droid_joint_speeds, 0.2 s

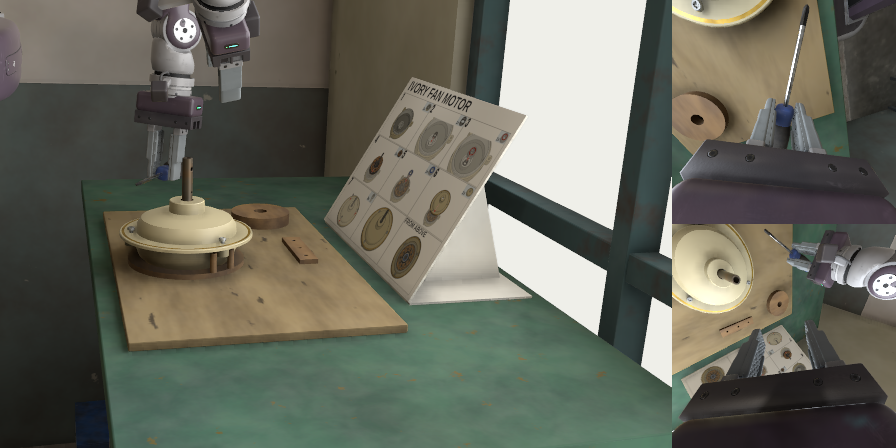R joints -7 6 46 100 79 41 -67, 413 -3 1097, 15 66 -73, -14 75 65, 55. L joints 5 24 55 89 10 17 46, 357 204 918, -9 -6 -99, -87 49 5, 24. Torso joints 836. Base. Camera 200 -1208 1238, 29 92 -27, 96 -29 6

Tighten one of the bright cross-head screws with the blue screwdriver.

[0.00, -0.17, 0.19, -0.13, -0.13, 0.02, 0.18, 0.42, 0.03, -0.31, -0.12, 0.25, 0.63, 0.15, -2.05, 1.00, -0.022, 0.000, 0.000, 0.00]
